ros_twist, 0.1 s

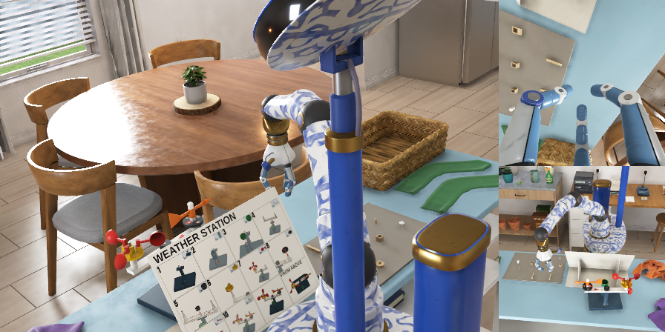R 539 -313 187, -3 2 -100, 98 -17 -3, 32, tips 0 -24 146, 21 12 146, -21 12 146. Base. Camera -594 828 1048, 67 -60 -43, -70 -71 -10

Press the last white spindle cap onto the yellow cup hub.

twist: {linear: {x: -0.159, y: -0.225, z: -0.079}, angular: {x: 0.00, y: 0.00, z: 0.04}}
gripper: {position: 0.032}
thumb: {thumb_x: 0.000, thumb_y: 0.000, thumb_z: 0.000}
index: {index_x: 0.000, index_y: 0.000, index_z: 0.000}
middle: {middle_x: 0.000, middle_y: 0.000, middle_z: 0.000}
cmd_vel: {linear: {x: 0.000, y: 0.000}, angular: {z: 0.00}}
